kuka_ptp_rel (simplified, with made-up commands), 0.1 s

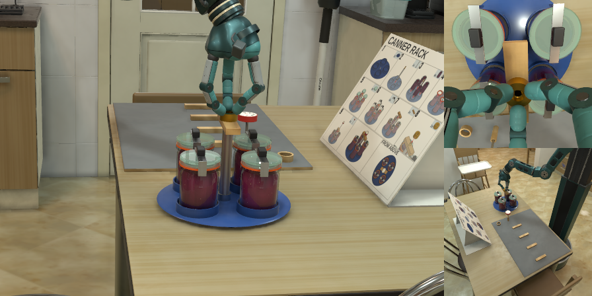R joints 62 19 82 12 -62 161, 317 -412 183, 0 -1 -100, -70 72 -1, 17, tips 0 -15 148, 15 8 150, -16 9 150. Torso joints 825. Base. Camera -172 -1592 509, 36 88 -30, 93 -36 5

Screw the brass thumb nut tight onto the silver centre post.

PTP_REL {A1 0.06, A2 -0.03, A3 0.11, A4 -0.09, A5 -0.16, A6 0.39}
GRIP(2.3)
SET_thumb({thumb_x 0.0, thumb_y -14.2, thumb_z 5.6})
SET_index({index_x 15.5, index_y 9.0, index_z 9.2})
SET_middle({middle_x -15.3, middle_y 9.2, middle_z 9.2})
